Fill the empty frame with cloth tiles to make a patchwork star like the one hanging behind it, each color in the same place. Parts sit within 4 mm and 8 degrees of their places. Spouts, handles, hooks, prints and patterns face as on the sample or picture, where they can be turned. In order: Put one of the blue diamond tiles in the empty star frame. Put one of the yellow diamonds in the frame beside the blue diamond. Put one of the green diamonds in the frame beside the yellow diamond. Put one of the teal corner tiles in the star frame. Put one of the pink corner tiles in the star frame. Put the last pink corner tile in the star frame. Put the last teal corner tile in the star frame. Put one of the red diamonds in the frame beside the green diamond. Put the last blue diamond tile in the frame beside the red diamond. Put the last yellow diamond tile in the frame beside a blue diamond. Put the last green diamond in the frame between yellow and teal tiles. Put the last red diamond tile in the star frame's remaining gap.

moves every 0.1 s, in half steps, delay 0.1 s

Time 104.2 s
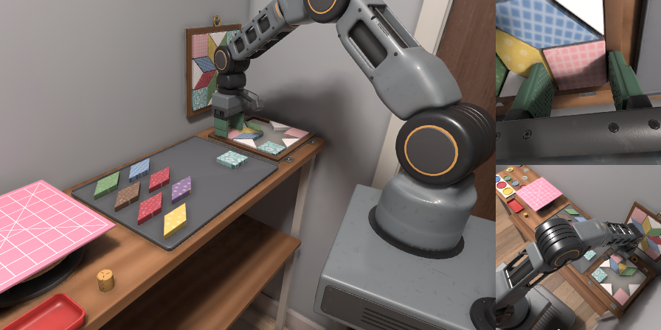C528 R496598481500600500445500417060e543507425

R507468418
R509474378
R511492361
R512510375500498500500
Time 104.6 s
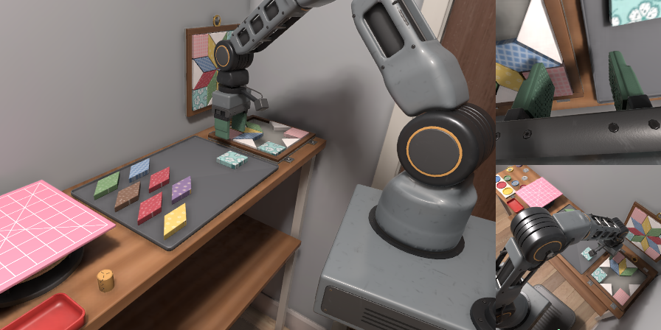C528 R497593462500600500445500417060e546496415

R509516404
R506514442
R501506476
hold
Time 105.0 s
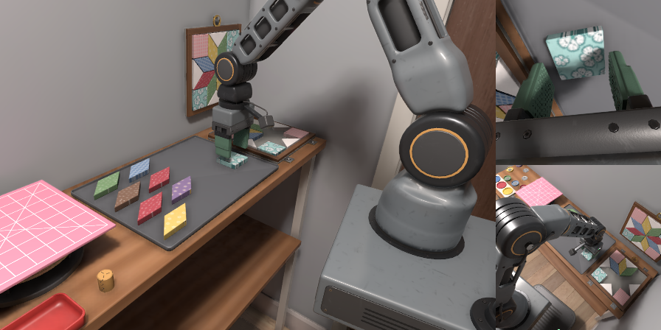C528 R499596444500600501445500416060e548490405

R500500500
hold
R500504500
R500512500
R501520501
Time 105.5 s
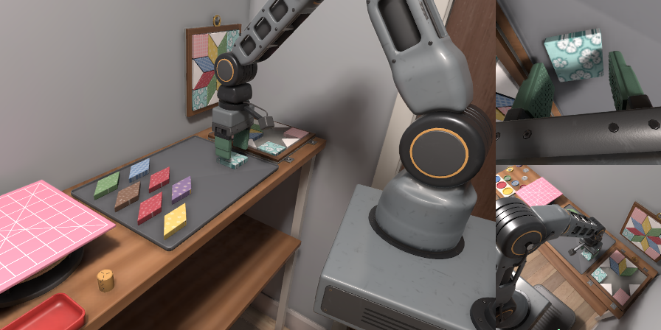C528 R499596444500600500445500416060e548490405

R501524501
R503522500
R500518500
R500512500
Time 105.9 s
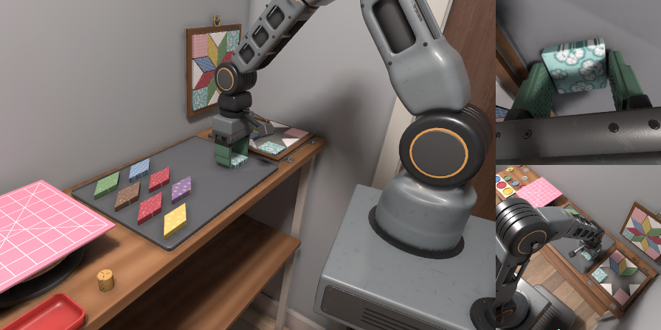C528 R499601444500600500445500416060e546491407

hold
hold
hold
R500500500500500500496
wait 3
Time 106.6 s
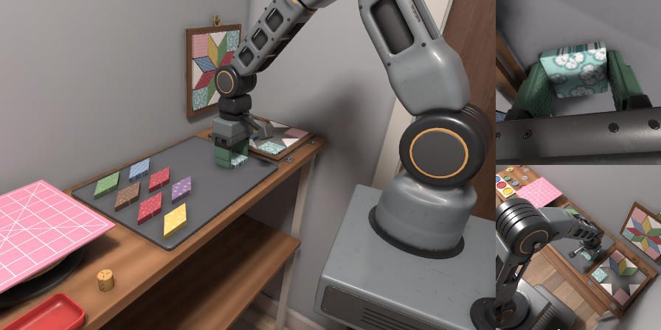C528 R499602444500600500445500416060e546492407

hold
hold
hold
hold
R500494500
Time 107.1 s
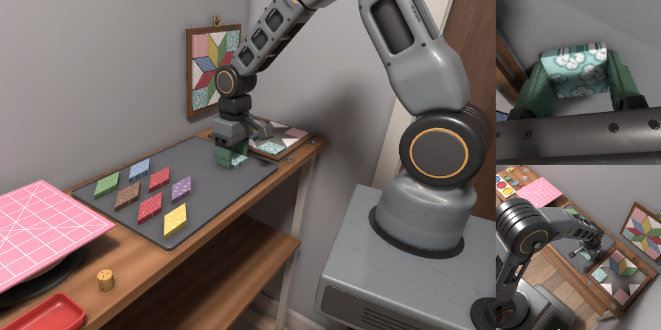C528 R499602444500600500445500416056e546492407

R500490500
R500488500
R500488500
hold
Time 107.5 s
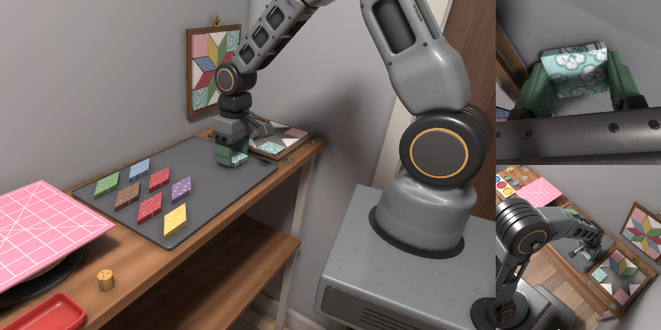C528 R499601444500600500445500416056e546491407

hold
hold
R500496500
R500492500
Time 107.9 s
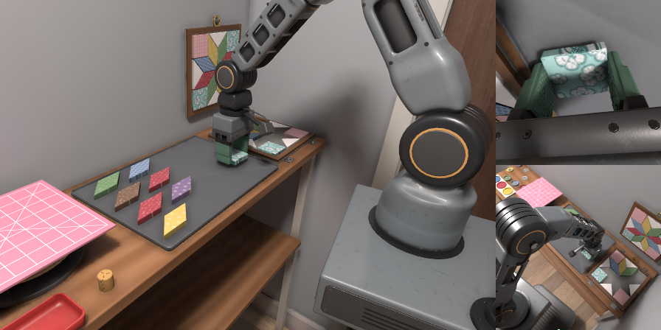C528 R499600444500600500445500416056e547491406

R500486500
R500480503
R502476507
R503476514
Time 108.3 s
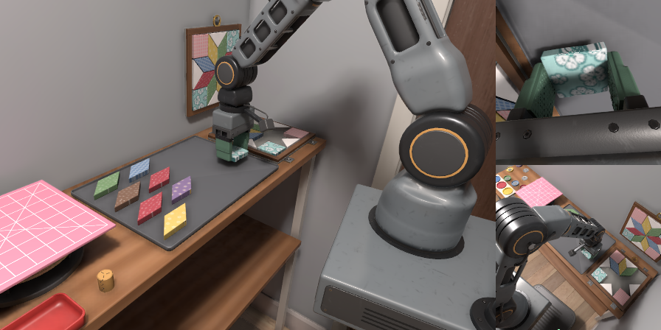C528 R499597444500600500445500416056e548490405

R508482532
R512486553
R517492575
R522498587
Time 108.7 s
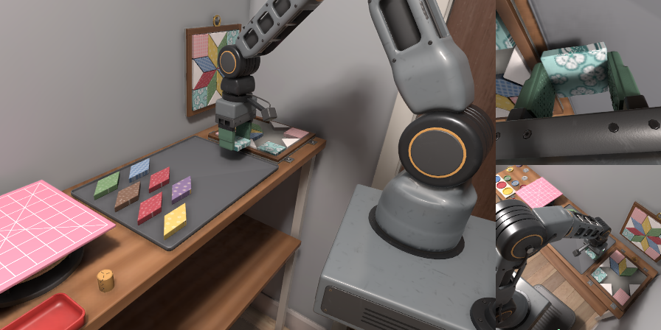C528 R501593451500600500446500416056e550490407

R523500594500502500500
R523500597
R523500597
R523502597
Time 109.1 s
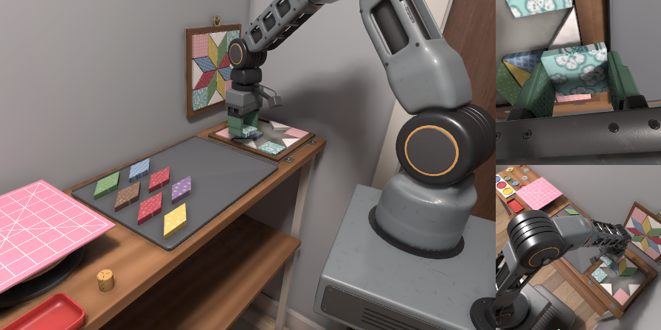C528 R506592471500600500445500417056e550495417

R523502597
R525502596
R523504594
R522506590
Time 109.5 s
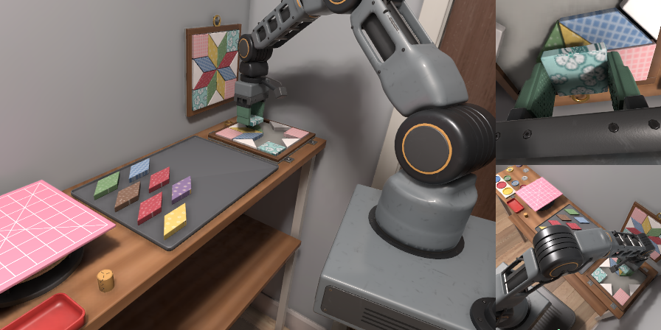C528 R511592492500600500445500417056e551504428

R519506573
R514504555
R508502532
R503502517500502500500
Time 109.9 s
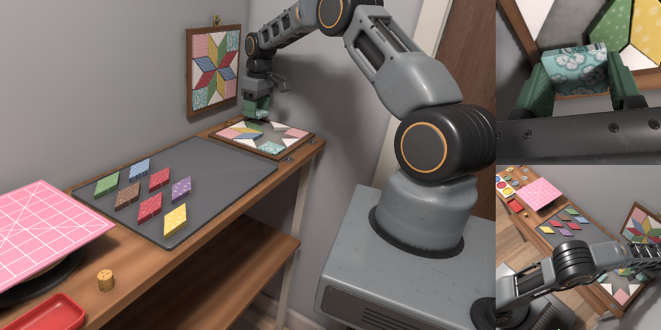C528 R515593508500600500445500417056e552515437

hold
hold
hold
R500504500
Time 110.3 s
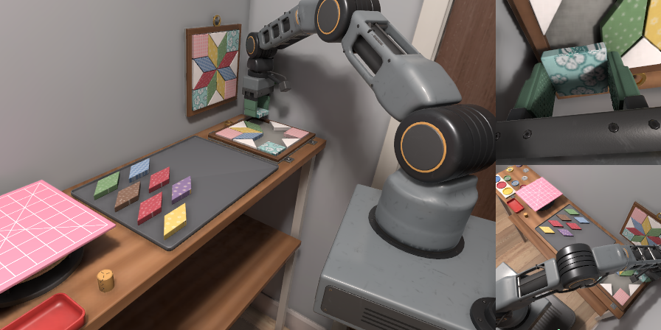C528 R516594510500600500444500417056e552517439

R501508501
R503514500
R503518500
R500518500
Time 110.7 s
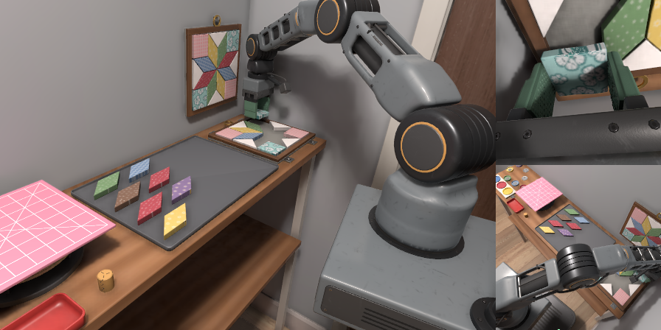C528 R516595510500600500444500417056e552517439

R500516500
R500512500
R500508500
hold
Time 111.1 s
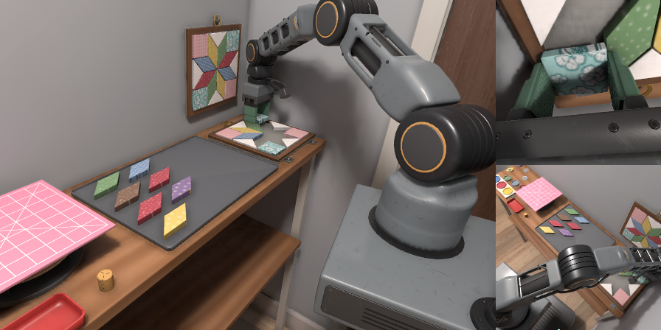C528 R516599510500600500444500417056e552519440

hold
hold
R500500500500498500504
hold
R500500500500500500500
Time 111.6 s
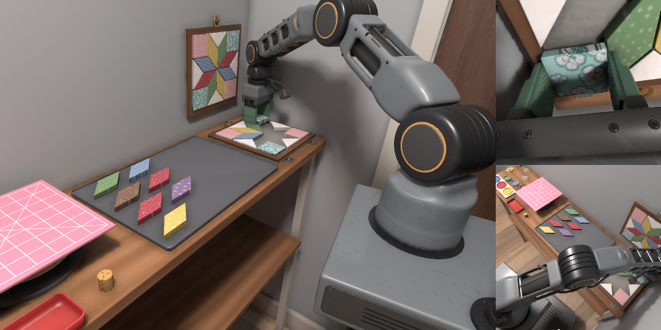C528 R516599510500600500445500417056e552519440

hold
hold
hold
hold
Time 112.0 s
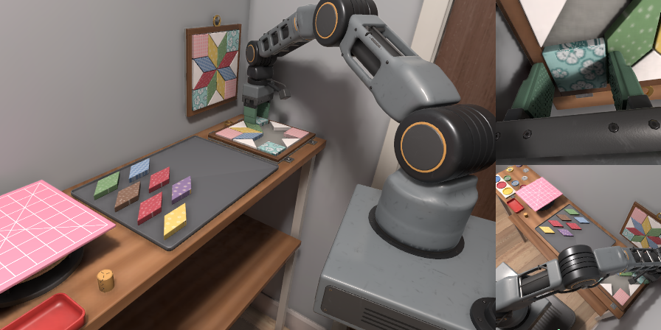C528 R516599510500600500445500417060e552519440

hold
hold
R500496500500500500485
R498492496
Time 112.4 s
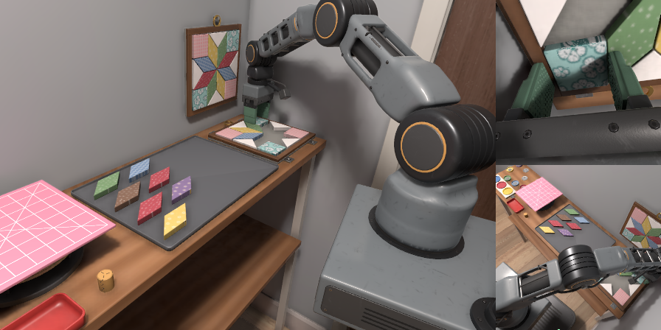C528 R516599510500600500445500417060e552519440

R493486487500504500500
R485480475500506500500
R474476452500512500500
R460478429500518500500
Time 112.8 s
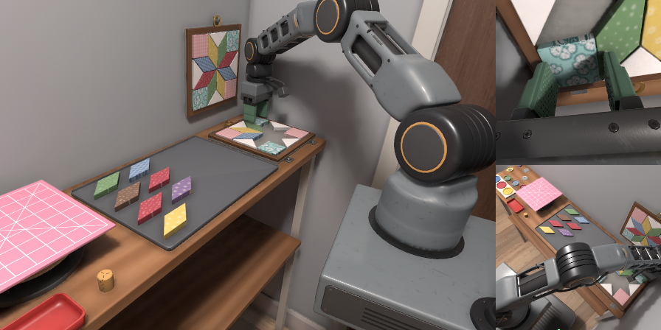C528 R514596507500600500443500418046e551516438

R444482405501522499500
R437486390501526499500
R432490380500530500500
R431496378500530500500
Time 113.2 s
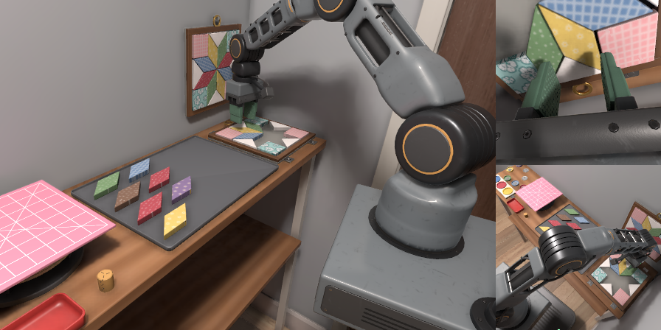C528 R503593488500600501430501428045e548505427

R430500377500530500500
R428500376500530500500
R430500377500530500500
R430500377500530500500
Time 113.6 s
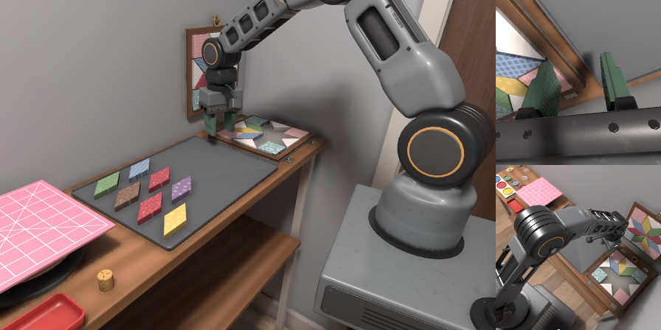C528 R488592462500600501416501446045e542498414

R428504378499530501500
R430506380499530501500
R434510387500528500500
R438510397500526500500
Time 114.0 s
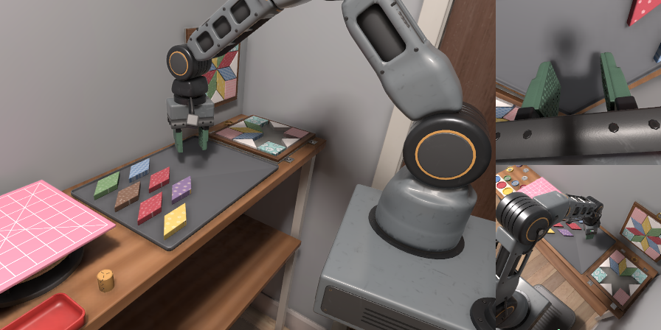C528 R473593435500600501406500466045e536497402

R452512418500520500500
R465510441499516501500
R479508466
R490504485500504500500
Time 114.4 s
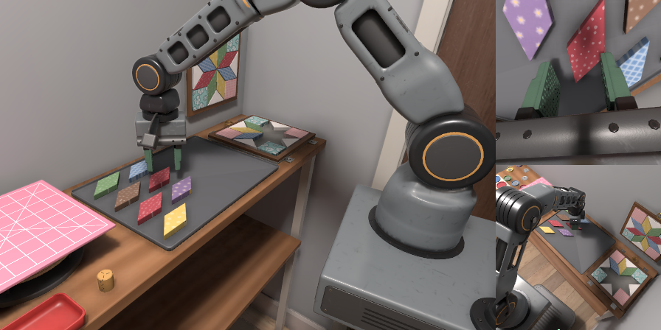C528 R463595417500600501402500481045e530499395

hold
hold
hold
hold
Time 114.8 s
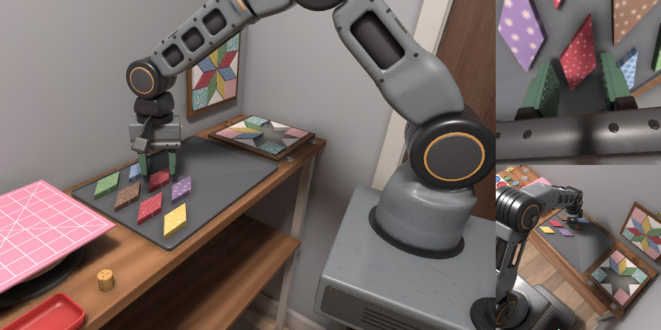C528 R461596415500600501402500483045e529500394

R500510503
R500518506
R500526506
R502530504
R500526503
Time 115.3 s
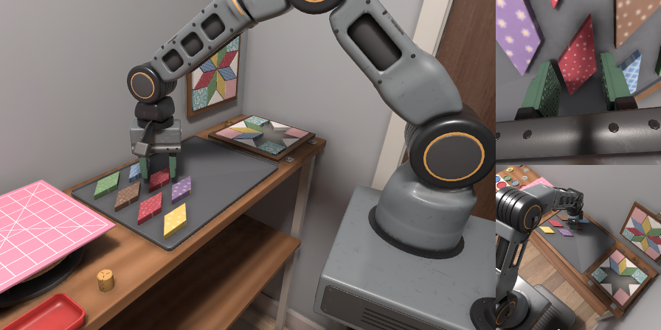C528 R461599416500600500402500483045e528501395

R500518503
hold
hold
R500502500500500500492
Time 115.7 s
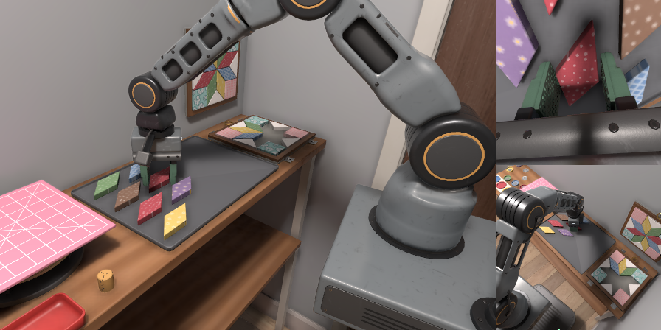C528 R461603416500600500402500483045e526503395

hold
hold
hold
hold
hold
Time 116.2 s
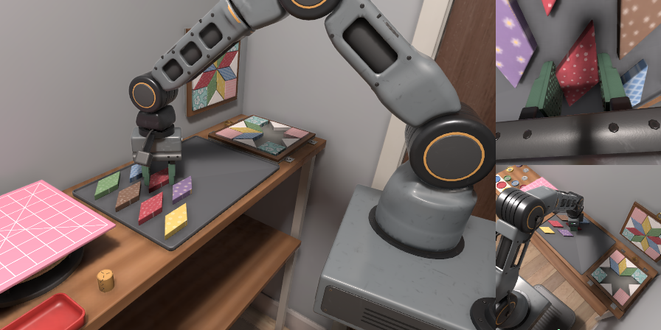C528 R461603416500600500402500483039e527503395

R500496500499500499497
R500490500
R500478500500500500500
R500470500
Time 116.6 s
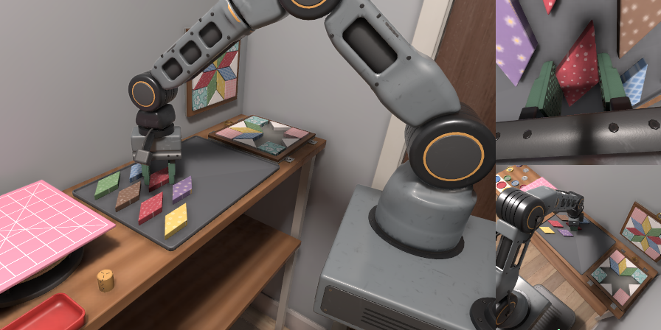C528 R461602416500600500402500482039e527503395

R501466501
R503466506
R512472514
R517478522
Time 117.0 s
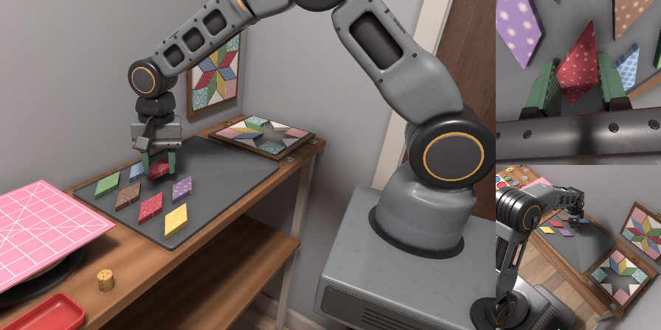C528 R462595417500600500402500482039e530500395

R528488535
R535496547
R545498560
R551500568
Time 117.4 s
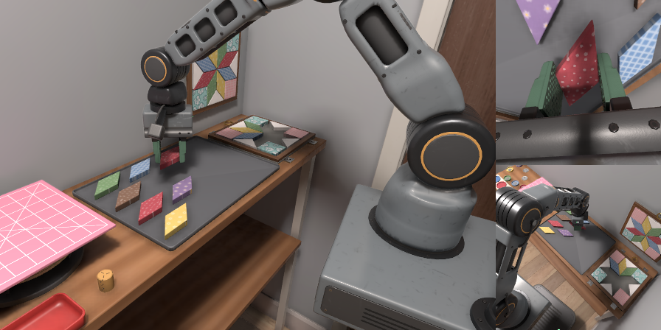C528 R467592424500600500402500482039e533497397

R555500575500498500500
R558500578
R560500579
R560500579
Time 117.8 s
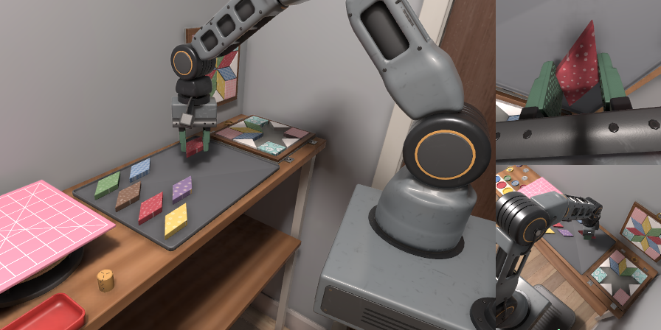C528 R479592440500600500402500482039e539495404

R557500579500500500500
R557500579
R560500579
R560500579
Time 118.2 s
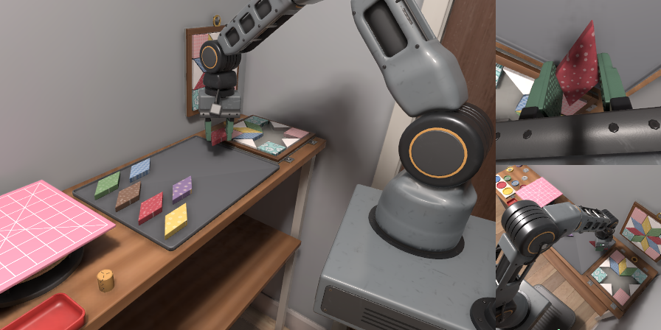C528 R491592457500600500402500481039e544495411

R560500579
R558500578500498500500
R558500578
R557500579
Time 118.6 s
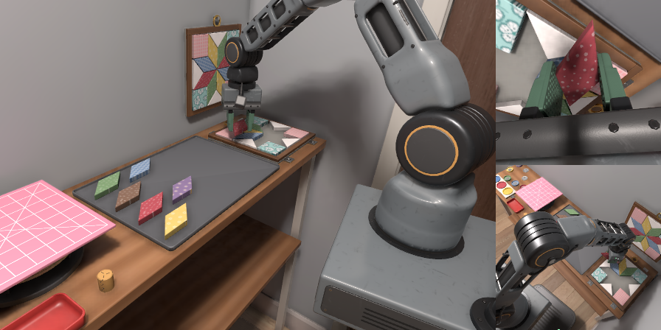C528 R504592474500600500402500481039e550497419

R555502575
R551504571
R545504560
R536504549
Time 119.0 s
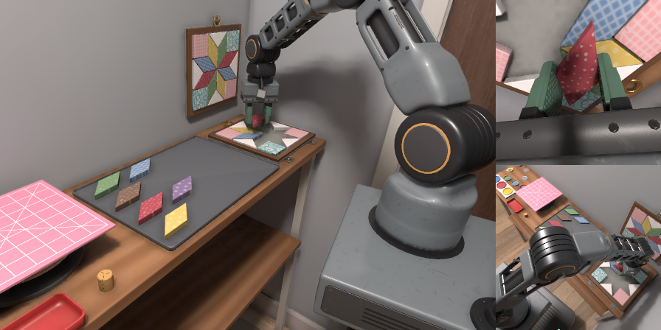C528 R516592490500600500402500481039e554501427

R525504535
R516504524
R509502514
R504502507
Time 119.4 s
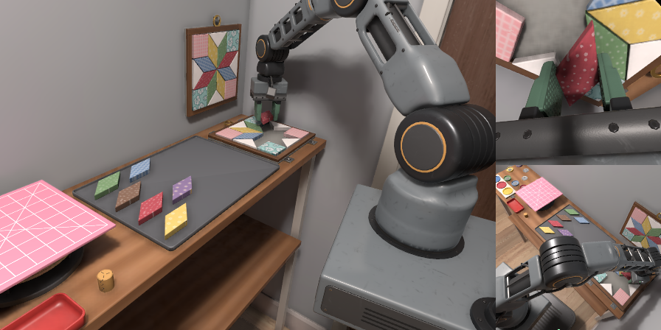C528 R522593499500600500402500481039e556504431

hold
R500500500
hold
hold
R499504499
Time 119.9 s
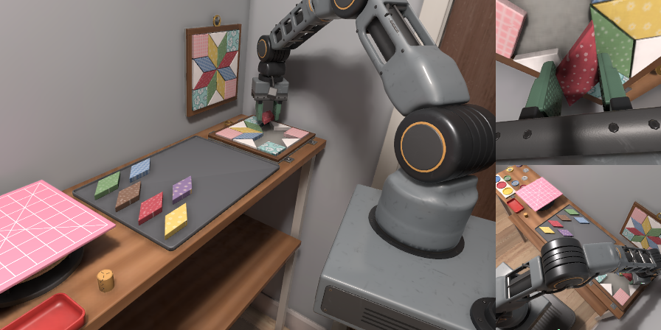C528 R523594500500600500402500481039e556505432

R499510499
R501514499
R501518499
R500518500
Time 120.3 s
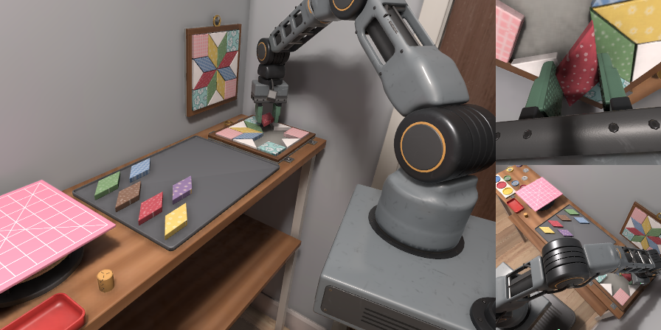C528 R523596499500600500402500481039e556506432

R500516500
R500512500
R500508500
hold
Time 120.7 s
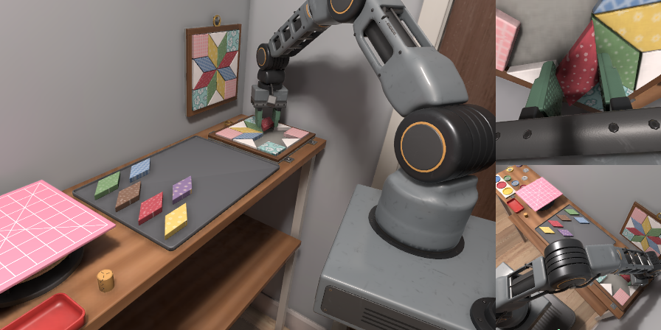C528 R523599499500600500402500481039e556507433

hold
hold
R500500500500500500506
hold
hold
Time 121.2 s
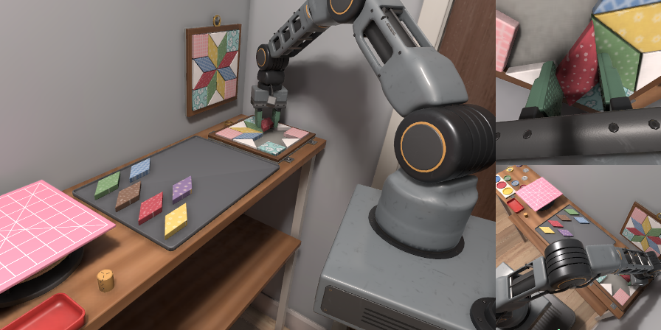C528 R523599499500600500402500481039e556507433

hold
hold
hold
hold
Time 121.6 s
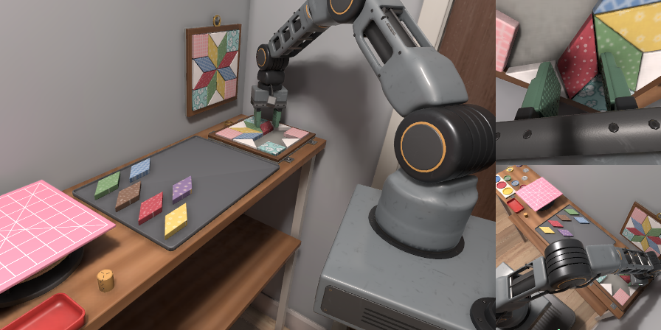C528 R523599499500600500402500481045e556507433

hold
R500498500
R499494499
R494488494
